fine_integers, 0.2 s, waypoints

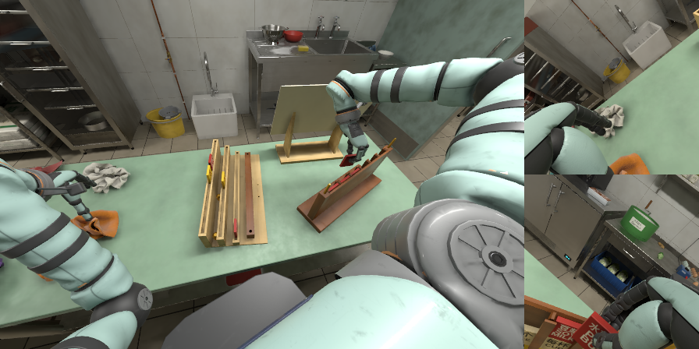R 310 -490 231, -7 -17 -98, -97 23 3, 3, tips 13 30 104, 19 46 105, 5 45 105. L 484 199 238, 0 0 -100, -100 0 0, 81, tips 13 10 103, 18 -89 104, 3 -90 105. Base. Head -29 46. Camera 108 -41 606, 55 -33 -77, -48 -88 4
31041,-48958,23096,18572,-23305,1384,338,1287,2990,10409,1927,4634,10542,487,4542,10547,48416,19926,23819,22213,-22208,-61,8060,1274,1034,10331,1781,-8905,10425,343,-8954,10525,0,0,0,-4994,7999

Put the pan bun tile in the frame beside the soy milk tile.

29734,-54292,23341,21091,-20960,1720,0,1331,4119,10067,1908,4094,10310,456,3931,10258,48403,19904,23836,22213,-22207,-56,8060,1274,1034,10331,1781,-8905,10425,343,-8954,10525,16,19,0,-4990,7998
